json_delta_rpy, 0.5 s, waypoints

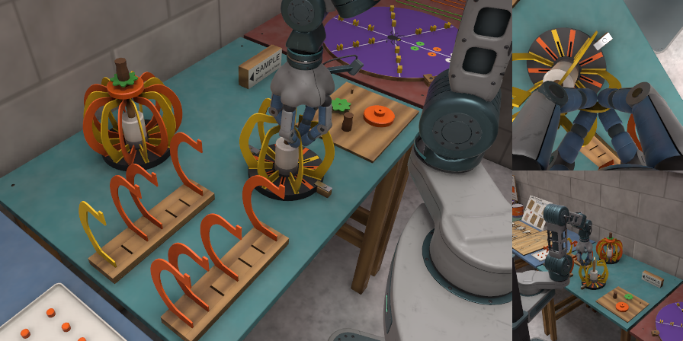R 386 -173 160, -1 0 -100, 24 97 0, 10, tips 0 -14 157, 14 0 157, 0 15 157, -15 0 157. Base. Camera 249 542 748, 22 -70 -69, -95 -30 1

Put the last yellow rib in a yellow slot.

{"arm": {"position": {"x": 0.5, "y": -0.1, "z": 10.8}, "rotation": {"roll": -0.4, "pitch": -0.7, "yaw": -0.6}, "grip": 0.14, "thumb": {"thumb_x": 0.0, "thumb_y": -6.3, "thumb_z": 1.0}, "index": {"index_x": 7.6, "index_y": 0.0, "index_z": 0.0}, "middle": {"middle_x": 0.0, "middle_y": 5.9, "middle_z": 1.0}, "ring": {"ring_x": -5.9, "ring_y": 0.0, "ring_z": 1.0}}, "base": {"forward": 0.1, "left": 0.0, "turn_left": 0.0}}
